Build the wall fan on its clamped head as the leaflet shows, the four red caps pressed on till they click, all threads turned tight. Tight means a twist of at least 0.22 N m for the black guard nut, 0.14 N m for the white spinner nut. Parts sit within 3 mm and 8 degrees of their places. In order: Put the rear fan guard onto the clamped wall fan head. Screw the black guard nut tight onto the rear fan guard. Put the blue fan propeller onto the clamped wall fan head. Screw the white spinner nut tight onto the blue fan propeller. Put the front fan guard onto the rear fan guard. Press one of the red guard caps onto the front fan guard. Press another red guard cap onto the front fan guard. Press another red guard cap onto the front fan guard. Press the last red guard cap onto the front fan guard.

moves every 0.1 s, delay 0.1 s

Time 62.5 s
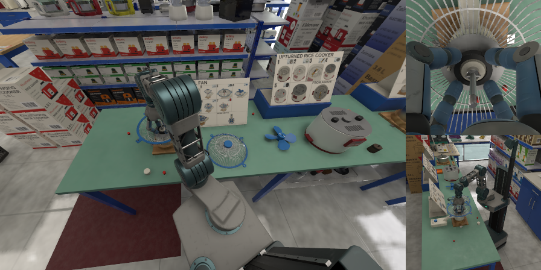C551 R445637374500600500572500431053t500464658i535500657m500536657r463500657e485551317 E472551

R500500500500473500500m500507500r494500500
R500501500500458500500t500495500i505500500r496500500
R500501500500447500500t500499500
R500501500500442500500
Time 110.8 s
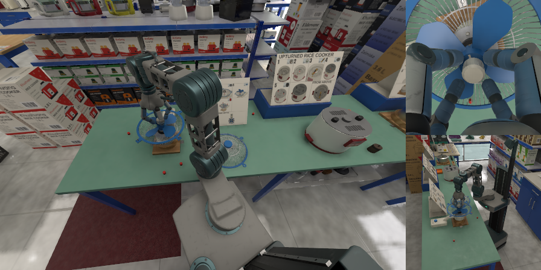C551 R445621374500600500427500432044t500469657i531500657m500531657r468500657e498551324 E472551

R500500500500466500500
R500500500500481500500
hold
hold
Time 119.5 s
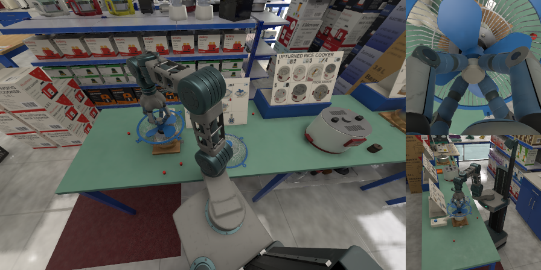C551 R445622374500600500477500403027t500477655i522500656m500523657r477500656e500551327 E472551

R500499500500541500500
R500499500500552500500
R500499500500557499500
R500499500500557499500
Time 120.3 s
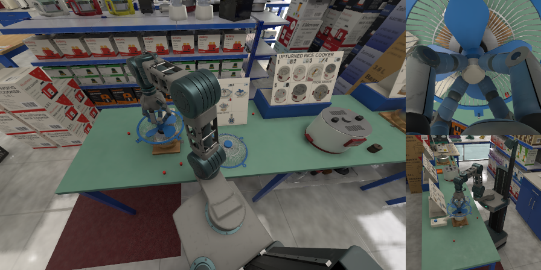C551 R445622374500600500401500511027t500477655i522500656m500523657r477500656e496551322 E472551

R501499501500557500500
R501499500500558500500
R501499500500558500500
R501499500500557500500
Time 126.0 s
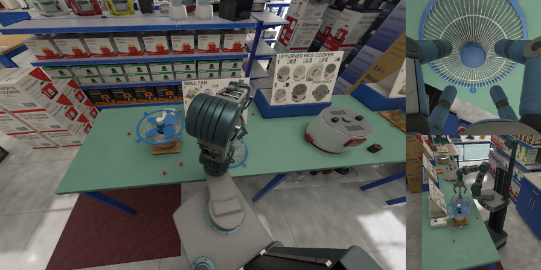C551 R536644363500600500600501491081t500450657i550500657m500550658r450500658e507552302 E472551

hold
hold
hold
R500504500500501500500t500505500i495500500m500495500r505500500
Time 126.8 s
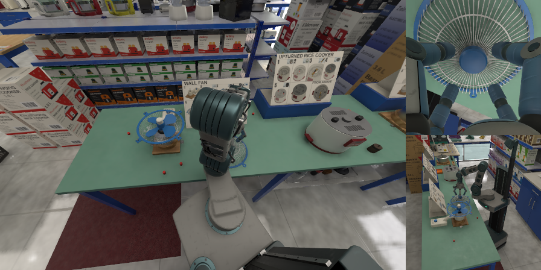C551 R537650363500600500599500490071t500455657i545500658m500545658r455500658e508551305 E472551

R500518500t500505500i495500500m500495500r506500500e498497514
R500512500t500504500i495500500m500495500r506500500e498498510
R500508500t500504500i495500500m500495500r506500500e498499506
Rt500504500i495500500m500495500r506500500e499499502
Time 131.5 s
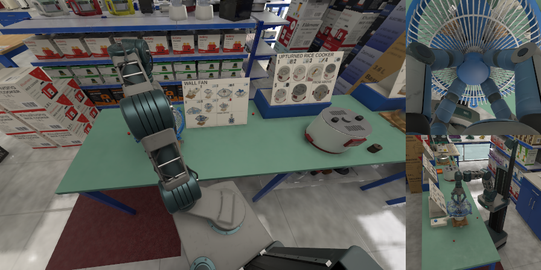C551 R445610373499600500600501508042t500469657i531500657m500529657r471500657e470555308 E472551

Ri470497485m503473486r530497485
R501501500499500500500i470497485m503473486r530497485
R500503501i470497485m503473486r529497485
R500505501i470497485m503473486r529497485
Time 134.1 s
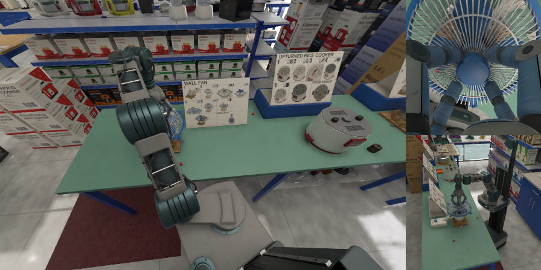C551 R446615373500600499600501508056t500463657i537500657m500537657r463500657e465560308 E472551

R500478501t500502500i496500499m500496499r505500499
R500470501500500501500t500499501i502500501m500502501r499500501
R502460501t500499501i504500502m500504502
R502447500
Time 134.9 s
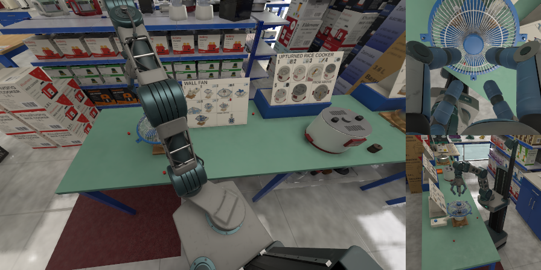C551 R446583373499600500600501508052t500465657i535500658m500535658r465500657e476553318 E472551

R499487499e507500515
Re505500507
hold
hold
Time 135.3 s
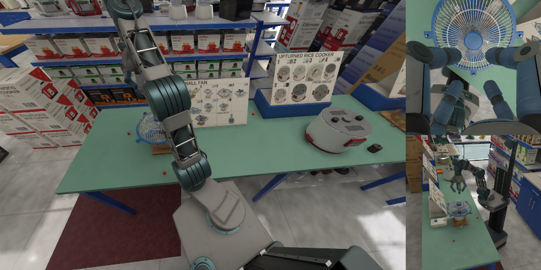C551 R445580373499600500600501508052t500465657i535500658m500535658r465500657e478553322 E472551

hold
hold
R499501497500499500500
R497502493500497500500e505497495
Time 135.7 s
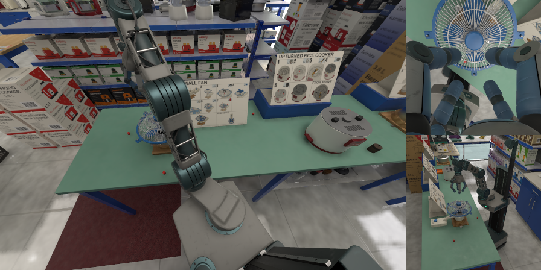C551 R445580373499600499600501508052t500465657i535500658m500535658r465500657e478553322 E472551

R496504489500495500500e508495492
R496506486500493501500e511495488
R495508481500491501500e515494485
R497511477500490501500e520494484
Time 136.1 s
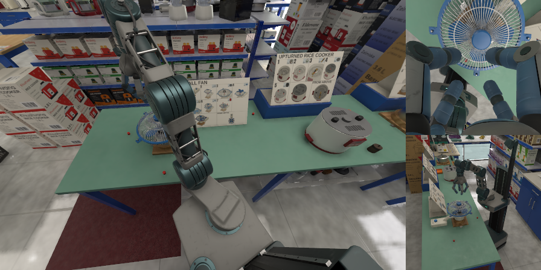C551 R443582368498600499599502517052t500465657i535500658m500535658r465500657e481552318 E472551

R500514474500489501500e525495482
R504518471500488501500e530496482
R508521468500487501500e535498483
R513525468500487500500e539500484
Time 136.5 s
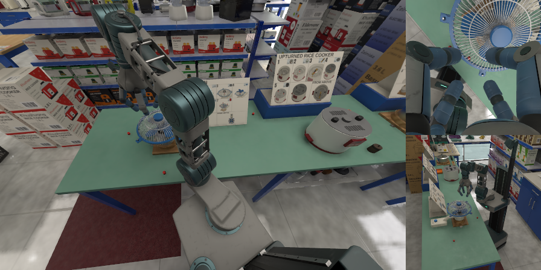C551 R444590356498600500594502533052t500465657i535500658m500535658r465500657e492550311 E472551

R518528469500486500500e542503487
R522531470500486500500e545505490
R527533472501487500500e546508494
R529534476501487499500e546509497
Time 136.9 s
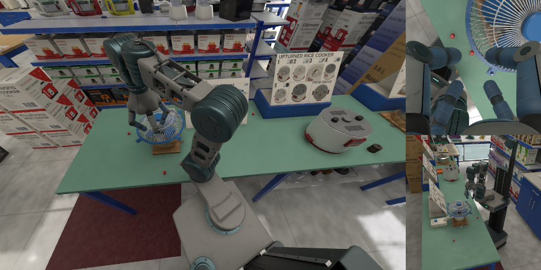C551 R452603343498600500585501552052t500465657i535500658m500535658r465500657e509551304 E472551

R530533480501487499500e543511501
R529531483501488499500e540512502
R527528486502490499500e536512503
R524525489502491499500e530510504
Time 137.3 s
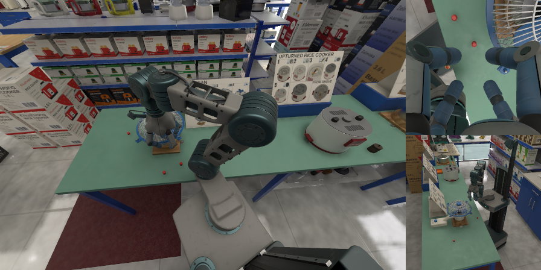C551 R464617335499600503575499566052t500465657i535500658m500535658r465500657e528555304 E472551

R520522493501493499500e524509504
R516517496501495499500e518507503
R510511497500497500500e511505502
R504505498500498500500e505502500
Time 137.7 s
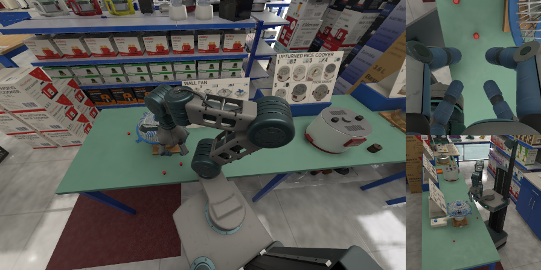C551 R472626332500600505568496573052t500465657i535500658m500535658r465500657e539559306 E472551

Re501500500
hold
hold
hold
R500508500
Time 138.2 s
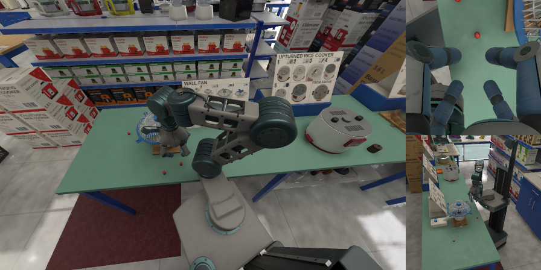C551 R472627332499600505567497574052t500465657i535500658m500535658r465500657e541560307 E472551

R500518500
R500528500e497497498
R500536501e497488514
R501543501e492479528
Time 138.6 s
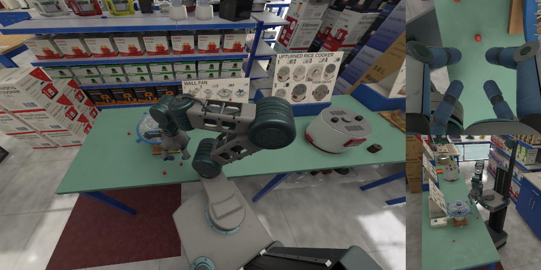C551 R472636332500600505567496574052t500465657i535500658m500535658r465500657e540559306 E472551

R501548500e483477529
R501542499e480484519
R501530498e484492509
R501516499e491497504
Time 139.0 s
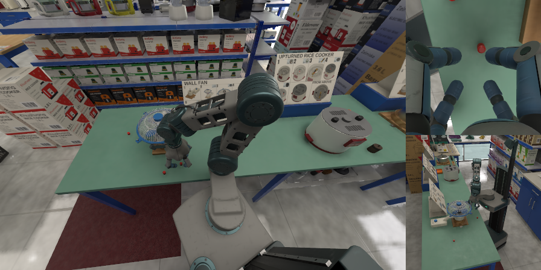C551 R473654332501600505567496574052t500465657i535500658m500535658r465500657e533551316 E472551

R500506500
hold
hold
Rt500501500i499500500m500499500r501500500
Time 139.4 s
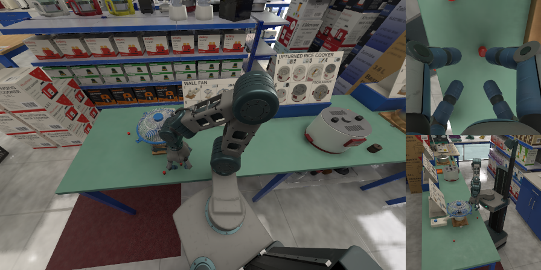C551 R473657332499600505567497574051t500465657i535500658m500535658r465500657e530550317 E472551

R499504502t500505500i495500500m500495500r505500500
R499510504
R497516507t500505500i495500500m500495500r505500500
R496519508t500505500i495500500m500495500r505500500
R496520508t500505500i495500500m500495500r505500500
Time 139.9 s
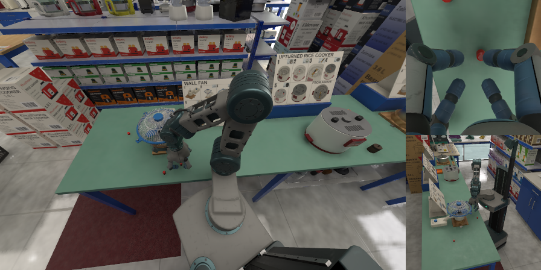C551 R472662334500600505567497574040t500471657i530500658m500530658r470500657e523550318 E472551

R497518507t500505500i495500500m500495500r505500500e482504508
R498513505t500505500i495500500m500495500r505500500e489505507
R499507503t500505500i495500500m500495500r505500500
R498503501t500505500i495500500m500495500r505500500
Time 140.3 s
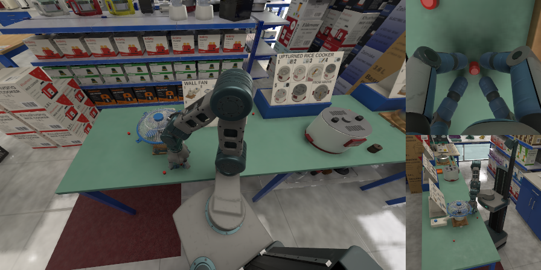C551 R470668337500600505567496574029t500477657i525500658m500525658r475500657e518551321 E472551

Rt500505500i495500500m500495500r505500500
R501500500t500505500i495500500m500495500r505500500
Rt500505500i495500500m500495500r505500500
Rt500505500i495500500m500495500r505500500
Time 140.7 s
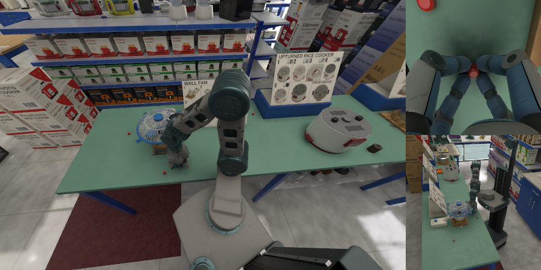C551 R470669337499600505567497574017t500483658i519500658m500519658r481500657e517551321 E472551

Rt500501500i495500500m500499500r505500500
Rt500502499i498500499m500497499r502500499
Rt500506496i492500495m500490495r508500495
Rt500511494i485500491m500483491r515500491
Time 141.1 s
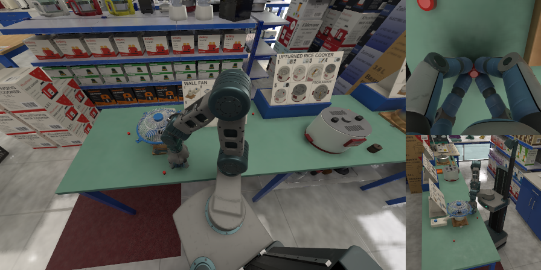C551 R470669337499600505567497574014t500485658i516500658m500517658r484500658e517551321 E472551

Rt500512494i482500490m500480489r518500490
R500499500
R501497499
R502493498t500511494
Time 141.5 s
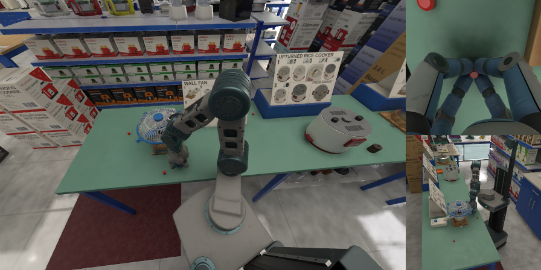C551 R470669337499600505567497574010t500487657i514500657m500516658r485500657e518551321 E472551

R503488496
R503483493
R502477490500499500500
R500471488500497500500
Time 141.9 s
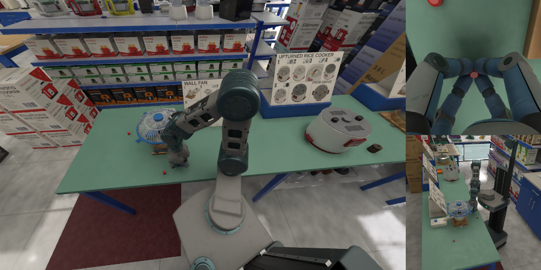C551 R471663335499600505567497574010t500487657i514500657m500516658r485500657e526550319 E472551

R496463487499493499500
R492456487499488499500
R491448492500482499500
R492443500500477499500
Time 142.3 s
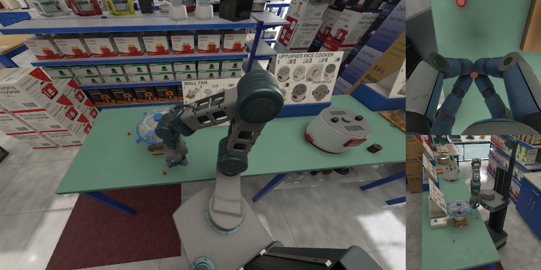C551 R470649330499600505559497580010t500487657i514500657m500516658r485500657e534550317 E472551

R496443513499473499500
R500448525499471499500
R505461535500471500500
R507475540500474500500
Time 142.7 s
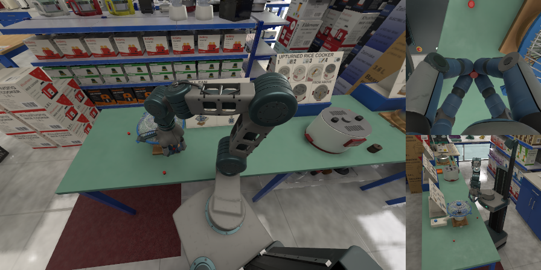C551 R468625334497600504526497597010t500487657i514500657m500516658r485500657e540551316 E472551

R507491537500480499500
R505503530501486500500
R503509517501492500500
R502509507501497500500
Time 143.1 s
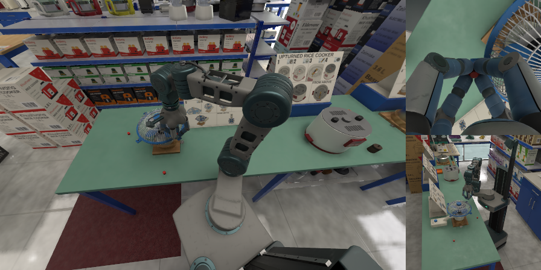C551 R471620350496600502494497600010t500487657i514500657m500516658r485500657e537550315 E472551

R500506502
hold
R500500500
hold
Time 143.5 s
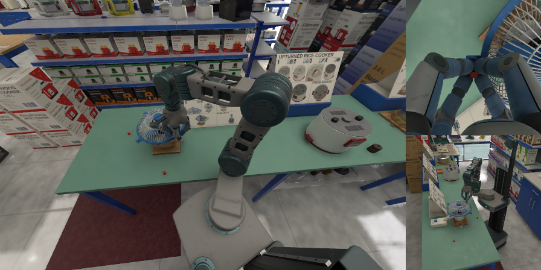C551 R471622351496600503492497600010t500487657i514500657m500516658r485500657e537550315 E472551

hold
R500501500
R500502500
R500503500
R500504500
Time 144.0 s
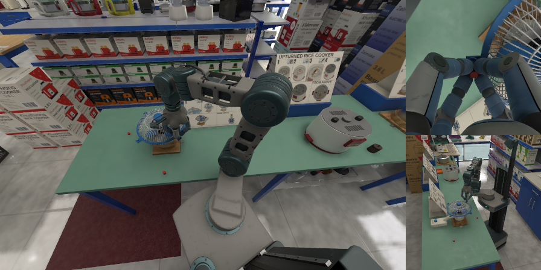C551 R471623351496600503492497600010t500487657i514500657m500516658r485500657e537550315 E472551

R500505500
R500506500
R500506500
R500504500
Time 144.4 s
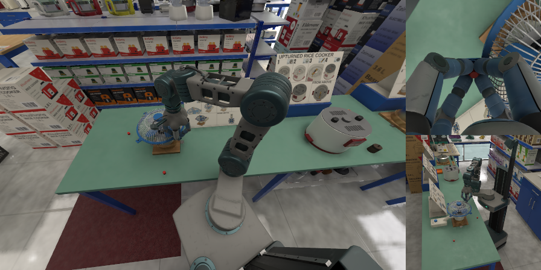C551 R471625351496600503492497600010t500487657i514500657m500516658r485500657e537550315 E472551

R500502500
hold
hold
R500503500t500510495i484501491m499480489
R500506500
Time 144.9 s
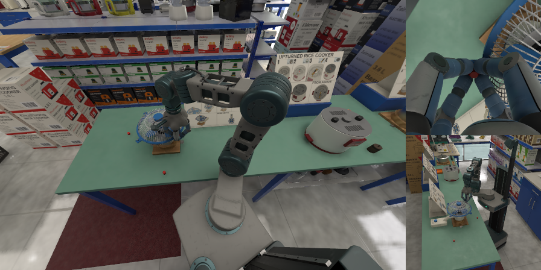C551 R471626351496600503492497600010t500487657i514500657m500516658r485500657e537550315 E472551

R500506500
R500507500
hold
R500505501
R500502501
